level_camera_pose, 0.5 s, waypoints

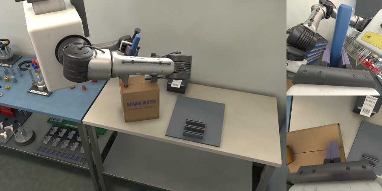R 23 931 1209, -7 88 46, 99 -1 16, 0. L -76 740 1185, 24 -24 -94, -91 -38 -13, 22. Base. Camera 2039, -2 66 75, 100 3 0
R506733552493588546599499516000 L481685546524476406409462487022 B500500500

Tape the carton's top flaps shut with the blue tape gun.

R501730544490580560599500515000 L494687548526478406413453487000
